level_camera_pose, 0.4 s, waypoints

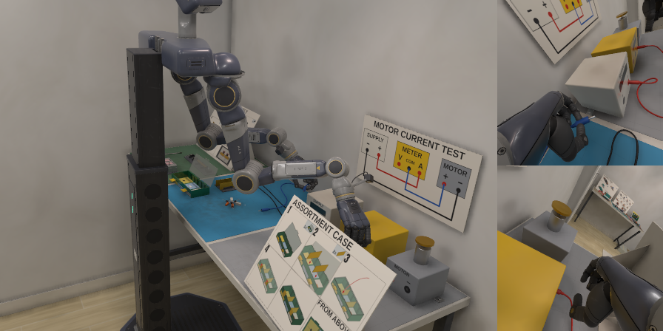R 359 705 1182, 4 100 2, 37 1 -93, 13, tips 17 27 106, 17 67 107, 7 44 74, -10 40 66, -21 39 60. L 252 712 1575, 6 98 -20, -97 11 22, 0, tips 18 -35 106, 19 -55 107, 6 -45 63, -10 -42 56, -22 -42 51. Base. Camera 811, 2 36 93, 100 -4 0
R590676546504600502537501407013t500500500i500500500m500500500r500500500l500500500 L563678644506598480403511522000t500500500i500500500m500500500r500500500l500500500 B500500500

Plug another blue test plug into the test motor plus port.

R590677545504600502536500407013t500499500 L548676634504599488432512572000t503480488i504519487l501501501 B500500501
